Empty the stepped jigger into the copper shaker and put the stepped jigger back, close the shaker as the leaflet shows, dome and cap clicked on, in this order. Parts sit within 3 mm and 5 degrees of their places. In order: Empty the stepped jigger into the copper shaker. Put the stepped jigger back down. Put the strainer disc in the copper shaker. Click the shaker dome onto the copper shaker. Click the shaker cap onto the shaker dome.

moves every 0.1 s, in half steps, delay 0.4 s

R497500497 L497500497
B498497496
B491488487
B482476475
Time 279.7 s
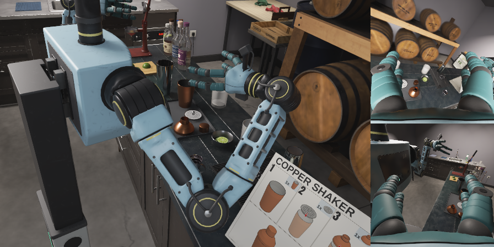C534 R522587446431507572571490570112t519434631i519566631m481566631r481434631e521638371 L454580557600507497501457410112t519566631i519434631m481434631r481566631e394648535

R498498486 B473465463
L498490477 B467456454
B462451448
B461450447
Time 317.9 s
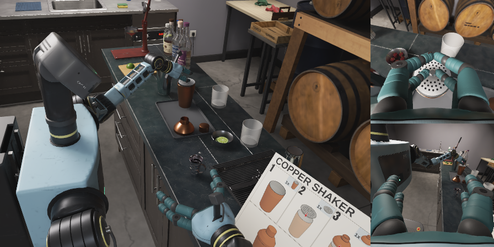C534 R511628373454507588588490547112t519434631i519566631m481566631r481434631e488679302 L513663596569550552561500421000t519508628i519496627m481489630r481513630e427667517

L499498497t500514503i500483504m500493500r500506500
Lt500515503i500481504m500489501r500509501
Lm500489501r500510501
Li500492501m500493501r500506501
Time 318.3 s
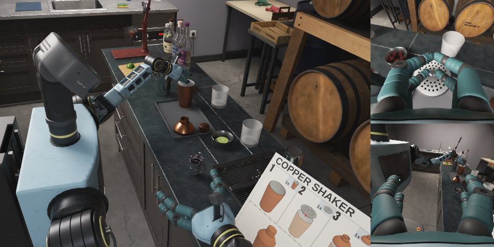C534 R511628373454507588588490547112t519434631i519566631m481566631r481434631e488679302 L513664596569550553561500421000t519509628i519496627m481488630r481513630e426668517

Lt500501500m500497500
Li500499500
hold
Lt500499500
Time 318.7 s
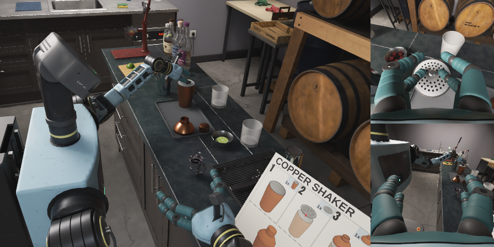C534 R511628373454507588588490547112t519434631i519566631m481566631r481434631e488679302 L513665596569550552561500421029t519523631i519478631m481479631r481521631e426668517

Li500501500
hold
hold
hold
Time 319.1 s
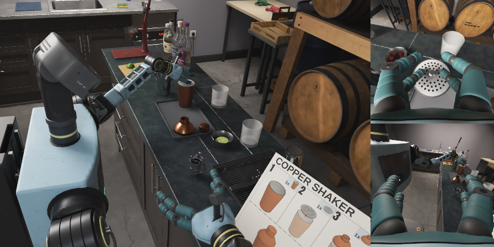C534 R511628373454507588588490547112t519434631i519566631m481566631r481434631e488679302 L513664596569550552561500421031t519524631i519476631m481477631r481523631e426668517

hold
L498498496
hold
hold
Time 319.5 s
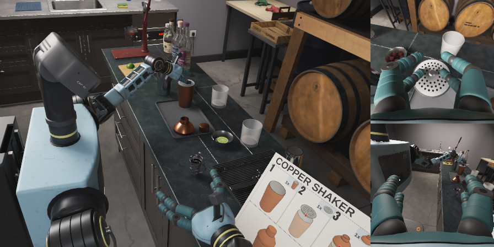C534 R511628373454507588588490547112t519434631i519566631m481566631r481434631e488679302 L513664596569550552561500421030t519523631i519477631m481477631r481523631e426668517

hold
L490494486501500503500t500506500i500494500m500494500r500506500
L478490472501502503500t500512500i500488500m500488500r500512500
L462484448497504505500e466520486
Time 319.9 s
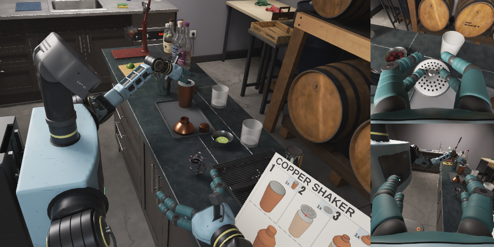C534 R511628373454507588588490547112t519434631i519566631m481566631r481434631e488679302 L513664596569550553561500421030t519523631i519477631m481477631r481523631e426668516

L452486425496508507500
L460494402495510508500
L474510383494512510500
L494522369492512509500e470540465
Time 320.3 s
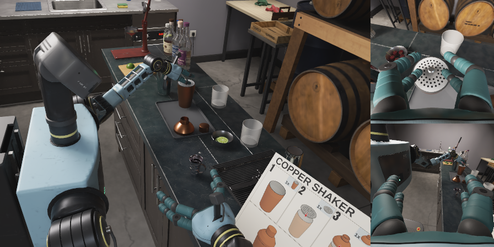C534 R511628373454507588588490547112t519434631i519566631m481566631r481434631e488679302 L511664593569551552560501420043t519530631i519471631m481471631r481529631e425668516

L506532362491512511500e477540465
L516540361491512511500e485538464
L522544363493512512500e487532468
L527544370492512509500e493526474
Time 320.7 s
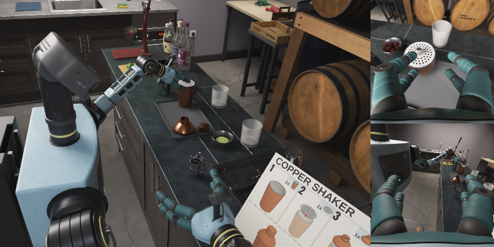C534 R510628373454507588588490547112t519434631i519566631m481566631r481434631e488679302 L506664578569555548556501417053t519535631i519466631m481466631r481534631e418673512

L526542382493512507500e497520479
L523536406494510506500e500516486
L517526431494508506500e502510489
L509516459
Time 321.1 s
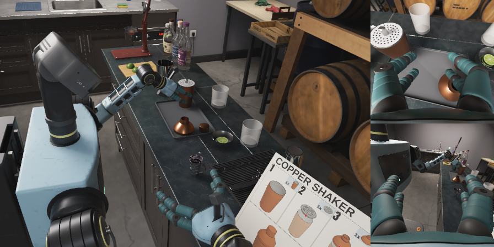C534 R511628373454507588588490547112t519434631i519566631m481566631r481434631e488679302 L508670556568560542551501414053t519535631i519466631m481466631r481534631e414680506

hold
hold
hold
hold
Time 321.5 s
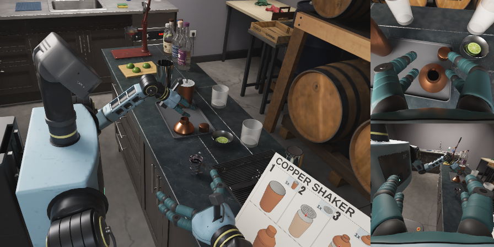C534 R511628373454507588588490547112t519434631i519566631m481566631r481434631e488679302 L512676541568564537547500412053t519535631i519466631m481466631r481534631e414683503

L498498499
hold
L500504500
L500516504
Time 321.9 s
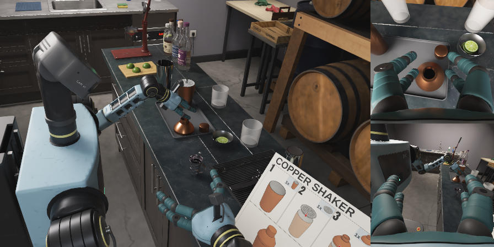C534 R511628373454507588588490547112t519434631i519566631m481566631r481434631e488679302 L513676540568564535546500411053t519535631i519466631m481466631r481534631e414683503

L501530510
L500540512
L501544510t500497500i500504500m500504500r500496500
L500540504t500493499i500510499m500511499r500489499
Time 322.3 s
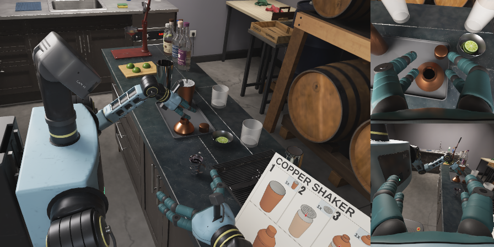C534 R511628373454507588588490547112t519434631i519566631m481566631r481434631e488679302 L513677540568565535546500411053t519535631i519466631m481466631r481534631e414683503

L499530502t500490500i500510500m500510500r500490500
L498518499t500488500i500512500m500512500r500488500
L498508499t500496500i500502500m500502500r500498500
Lt500495498i500511497m500513496r500488496
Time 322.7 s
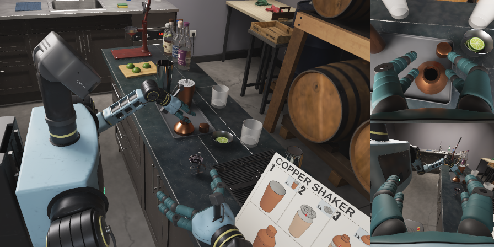C534 R511628373454507588588490547112t519434631i519566631m481566631r481434631e488679302 L513683541568565535546500411051t519533631i519467631m481467631r481533631e413684501

Lt500488495i500522491m500526490r500475490
Lt500480491i500532484m500536482r500465482
Lt500484493i500525487m500535483r500466483
Lt500492496i500513493
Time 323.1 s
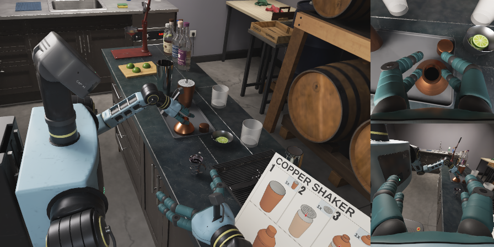C534 R511628373454507588588490547112t519434631i519566631m481566631r481434631e488679302 L513686542568564535546500411030t519523631i519477631m481474631r481525631e411685500

Lt500498500i500503500m500531487r500471487
Lt500505502i500494503m500522492r500479492
Lt500511504i500485506m500512497r500489497
Lt500516505i500477508m500501500r500499500
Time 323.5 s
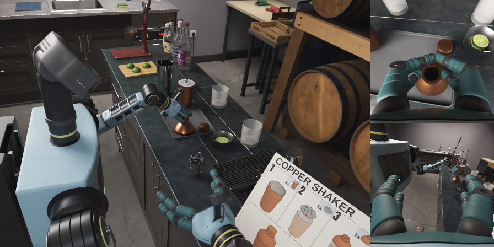C534 R511628373454507588588490547112t519434631i519566631m481566631r481434631e488679302 L513686542568565535546500411000t519510625i519499622m481476630r481523630e411685500

Lt500506502i500491503m500513496r500488496
Lt500491496i500511494m500527489r500474489
L499496502t500480492i500527486m500536483r500466483
L499484509t500484493i500523488
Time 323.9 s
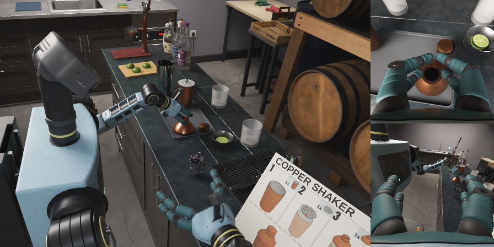C534 R511628373454507588588490547112t519434631i519566631m481566631r481434631e488679302 L513686542568565535546500411009t519516628i519491626m481475631r481523630e411685500

L498468522501498498500t500492497i500512494
L499442539t500500501i500501500m500529487r500472487e526480530
L498420556501496498500t500506503i500493504m500520493r500481493
L500400568500494500500t500512504i500484506m500510497r500490497
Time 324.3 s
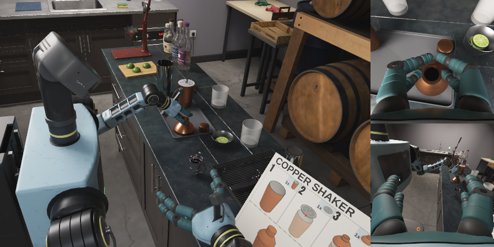C534 R511628373454507588588490547112t519434631i519566631m481566631r481434631e488679302 L513686542568565535546500411000t519510625i519498622m481476630r481523630e411685500

L499390577500492500500t500515504i500478507m500502500r500498500
L499386584502490501500t500503500i500495502m500516495r500485495
L498386591503490499500t500488495i500515493m500529488r500471488e544422558
L500394599501490498500t500481492i500527487m500535483r500465483e543418553
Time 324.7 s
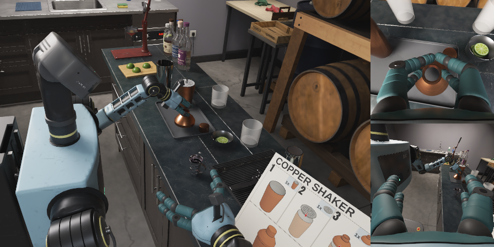C534 R511628373454507588588490547112t519434631i519566631m481566631r481434631e488679302 L514677548568564536548500412000t519513627i519496623m481476630r481523630e414683504

L500404606501490498500t500486494i500521489e541416547
L500418613501490498500t500494498i500510495e539418539
L498436617503488499500t500500501i500501500m500529488r500472488e539422532
L496464616501488498500t500506503i500493504m500520493r500481493e539438520
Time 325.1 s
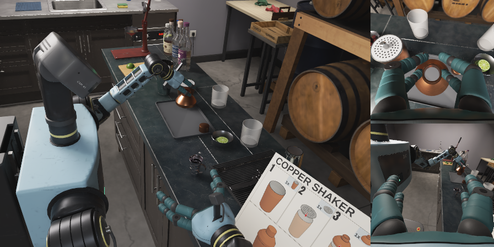C534 R511628373454507589588490547112t519434631i519566631m481566631r481434631e488679302 L514660562565565540552500414007t519514627i519491625m481476630r481523630e421671514

L496488608503488499500t500512504i500484506m500510497r500491497e539452513
L496504585503490499500t500515505i500479507m500503500r500499500e535472505
L498510560t500503501i500495502m500516495r500484495
L499508532503496499500t500488495i500515492m500530487r500471487
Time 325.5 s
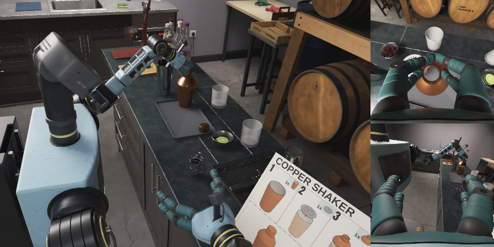C534 R511628373454507589588490546112t519434631i519566631m481566631r481434631e488679302 L514647581563565543556500417000t519511626i519498623m481476630r481523630e428658521

Lt500480492i500526486m500535483r500465483
Lt500485493i500521488
Lt500494498i500509496r500467484
Lt500499500i500501500m500529487r500472488
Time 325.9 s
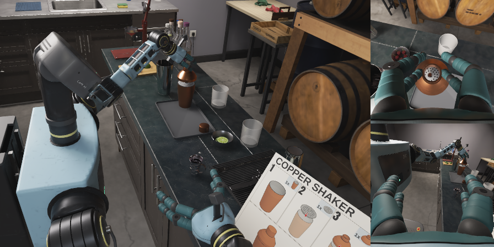C534 R511628373454507588588490547112t519434631i519566631m481566631r481434631e488679302 L514648595561565546560500420022t519522630i519484628m481476631r481524630e434651523

Lt500506503i500493504m500520493r500481493
Lt500512504i500484506m500510497r500491497
Lt500516505i500477508m500501500r500500501
Lt500508502i500488504m500508498r500493498
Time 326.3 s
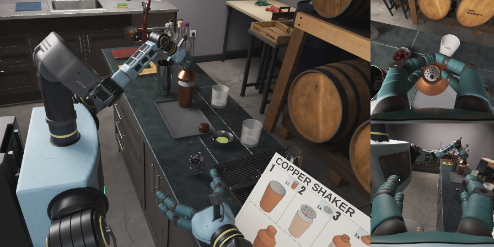C534 R511628373454507588588490547112t519434631i519566631m481566631r481434631e488679302 L514648596561564546561500420000t519510625i519499622m481476630r481523630e434651523

Lt500493497i500509496m500522492r500478492
Lt500480491i500528486m500535483r500465483
Lt500482492
Lt500490496i500516492
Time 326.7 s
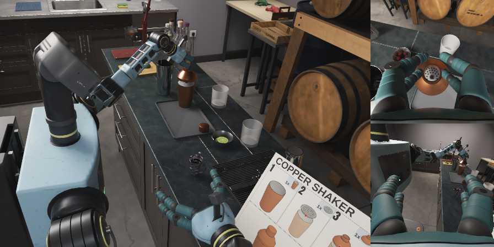C534 R511628373454507588588490547112t519434631i519566631m481566631r481434631e488679302 L514648596561564547561500420024t519523630i519483628m481475630r481525630e434651523

Lt500499501i500502500m500530487r500471487
Lt500505503i500493504m500521493r500479493
Lt500511504i500485506m500511497r500489497
Lt500516505i500477507m500501500r500499500
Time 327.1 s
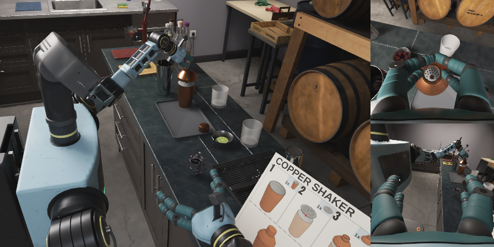C534 R511628373454507588588490547112t519434631i519566631m481566631r481434631e488679302 L514648596561564547561500420000t519510624i519499622m481476630r481523630e434651523

Lt500504501i500494502m500515495r500485495
Lt500489496i500514493m500529488r500472488
Lt500481492i500526487m500535483r500465483
hold
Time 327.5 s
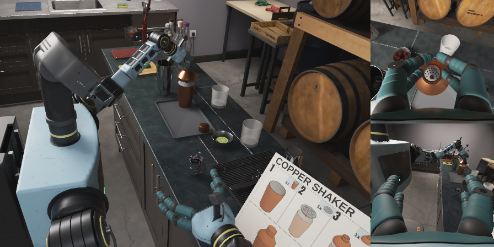C534 R511628373454507588588490547112t519434631i519566631m481566631r481434631e488679302 L514648596561564547561500420010t519517628i519491626m481476630r481524630e434651523

Lt500494498i500510495
Lt500499500i500501500m500530487r500471487
Lt500506503i500493504m500521493r500480493
Lt500511504i500484506m500511497r500490497
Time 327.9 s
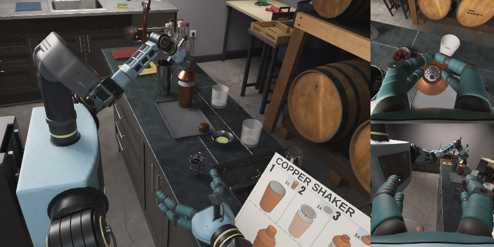C534 R511628373454507588588490547112t519434631i519566631m481566631r481434631e488679302 L514648596561564547561500420000t519510625i519498622m481476630r481523630e434651523

Lt500516505i500477508m500501500r500499500
Lt500504501i500493503m500515496r500486496
Lt500489495i500514493m500528488r500472488
Lt500481492i500527486m500535483r500465483
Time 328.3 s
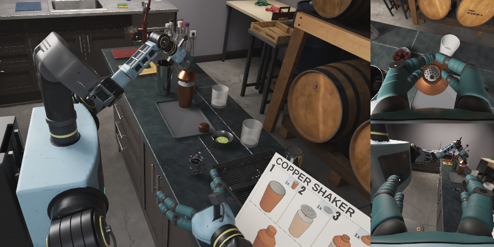C534 R511628373454507588588490547112t519434631i519566631m481566631r481434631e488679302 L514648596561564547561500420000t519513627i519496623m481476630r481523630e434651523

Li500523488
Lt500494497i500511494
Lt500499500i500502500m500530487r500471487
L498504496t500505503i500493504m500521493r500480493
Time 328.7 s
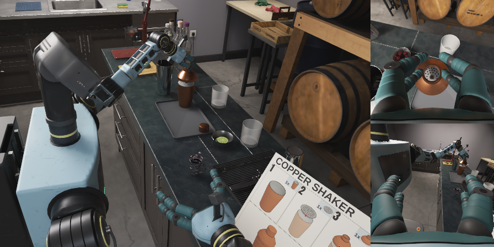C534 R511628373454507588588490547112t519434631i519566631m481566631r481434631e488679302 L514648596561564547561500420009t519515627i519490626m481476630r481523630e434651523

L497516498t500511504i500485506m500511497r500489497
L497528498t500516505i500477508m500501500r500499500
L497536498t500504501i500493502m500515495r500486495
L498538496t500490496i500514493m500529488r500472488
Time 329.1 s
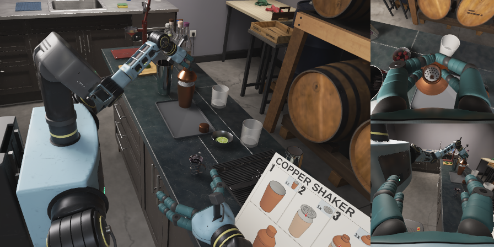C534 R511628373454507588588490547112t519434631i519566631m481566631r481434631e488679302 L514648596561564547561500420000t519511625i519498622m481476630r481523630e434651523

L498534496t500481492i500526486m500535483r500465483
L498530496i500522488
L497524498t500493498i500510495
L498522496t500499500i500501500m500530487r500471487
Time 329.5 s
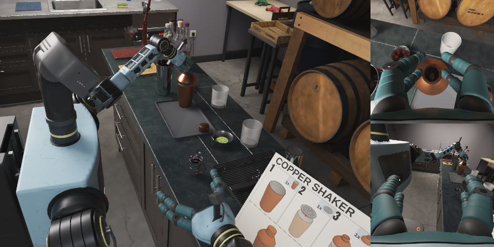C534 R511628373454507588588490547112t519434631i519566631m481566631r481434631e488679302 L514653596561564547561500421023t519522629i519483629m481476631r481524630e433653522

L499522497t500505502i500493504m500521492r500480492
L500522500t500511504i500485506m500511497r500490497
Lt500517505i500477508m500501500r500500501
L501518503t500504502i500494503m500516496r500486496
